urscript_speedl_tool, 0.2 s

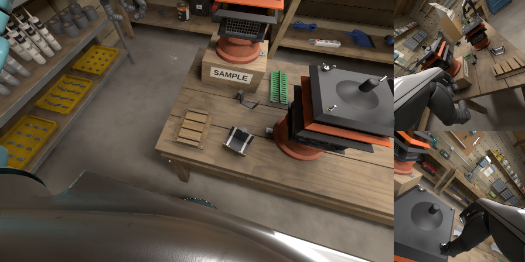R 432 220 188, 8 99 14, 50 -16 85, 54, tips 18 1 126, 15 96 125, 6 44 74. L -193 233 479, 0 100 0, -99 0 -17, 15, tips 17 -26 106, 17 -68 107, 6 -44 74. Base. Camera 513, 0 88 47, 100 0 0

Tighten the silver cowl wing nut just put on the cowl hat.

speedl(in_tool([-0.032, -0.089, -0.046, 0.00, 0.00, 0.00]), a=5) # right
rq_move(100) # right
set_thumb([-0.005, -0.003, 0.000]) # right
set_index([0.000, 0.000, 0.000]) # right
set_middle([0.000, 0.000, 0.000]) # right
speedl(in_tool([0.000, 0.000, 0.000, 0.00, 0.00, 0.00]), a=5) # left
rq_move(216) # left
set_thumb([0.000, 0.000, 0.000]) # left
set_index([0.000, 0.000, 0.000]) # left
set_middle([0.000, 0.000, 0.000]) # left
set_base([0.000, 0.000, 0.00])
